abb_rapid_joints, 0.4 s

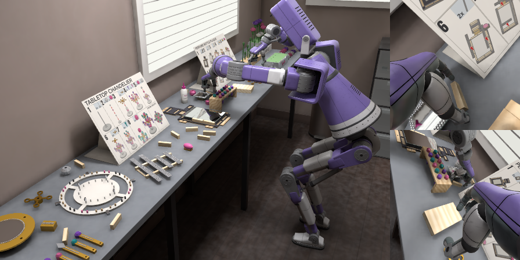R joints 113 74 -53 120 98 -75 1, 471 -229 153, 0 0 -100, 70 71 0, 39, tips 15 10 116, 15 84 117, 6 43 74, -10 40 66. L joints 133 15 -104 71 75 -50 43, 685 -19 25, 0 0 -100, -93 37 0, 50, tips 15 -3 125, 15 -91 126, 6 -44 74, -10 -40 66. Torso joints 254. Base. Camera -257 1878 827, 43 -78 -45, -88 -47 -3
T_ROB_R: MoveAbsJ [113.4,74.2,-53.3,120.2,98.2,-75.3,1.3], vmax, fine, tool0;
T_ROB_R: g_MoveTo 39.0;
T_ROB_R: Set_thumb [15.3,9.6,115.7];
T_ROB_R: Set_index [15.4,83.8,116.9];
T_ROB_R: Set_middle [6.0,43.4,74.0];
T_ROB_R: Set_ring [-10.3,40.4,65.9];
T_ROB_L: MoveAbsJ [132.6,15.1,-104.3,70.7,75.1,-50.3,43.4], vmax, fine, tool0;
T_ROB_L: g_MoveTo 49.6;
T_ROB_L: Set_thumb [15.2,-2.7,124.7];
T_ROB_L: Set_index [14.9,-90.7,125.6];
T_ROB_L: Set_middle [5.6,-43.8,74.3];
T_ROB_L: Set_ring [-10.0,-40.3,66.0];
Set_torso [254.2];
Set_base [0.0,0.0,0.0];

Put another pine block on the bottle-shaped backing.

T_ROB_R: Set_thumb [15.2,9.6,115.7];
T_ROB_R: Set_index [15.7,83.3,116.3];
T_ROB_R: Set_middle [6.0,43.5,73.8];
T_ROB_R: Set_ring [-10.3,40.4,66.0];
T_ROB_L: MoveAbsJ [132.1,15.0,-104.5,70.6,74.3,-49.8,43.8], vmax, fine, tool0;
T_ROB_L: g_MoveTo 44.8;
T_ROB_L: Set_thumb [15.2,-5.7,124.7];
T_ROB_L: Set_index [14.9,-86.5,125.6];
T_ROB_L: Set_middle [5.6,-43.8,74.4];
T_ROB_L: Set_ring [-10.0,-40.2,66.3];
Set_base [0.1,0.1,0.0];
